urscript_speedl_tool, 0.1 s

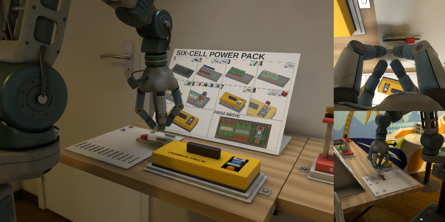R -13 221 773, 8 99 10, -16 -9 98, 19, tips 0 -21 156, 21 0 157, 0 17 156, -18 0 156. Base. Camera 1095, 0 24 97, 100 -2 0

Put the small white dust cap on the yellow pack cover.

speedl(in_tool([-0.121, -0.161, -0.064, 0.00, 0.00, 0.00]), a=5)
rq_move(228)
set_thumb([0.000, 0.000, 0.000])
set_index([-0.015, 0.000, -0.012])
set_middle([0.000, -0.011, -0.011])
set_ring([0.011, 0.000, -0.011])
set_base([0.000, 0.000, 0.00])
